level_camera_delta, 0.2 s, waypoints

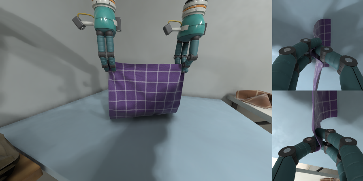R 166 7 328, 0 99 10, -9 -10 99, 0, tips 0 0 144, 12 3 147, -12 1 147. L -85 1 307, 0 99 11, -9 -10 99, 0, tips 0 2 144, 12 -1 146, -12 -1 147. Base. Head -5 15. Camera 186, 0 26 97, 100 0 0

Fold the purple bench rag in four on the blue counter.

R502513480494500499500t500525483i500478487m500478487 L501512481495500500500t500473481i500521487m500523486 B500500500 E499500
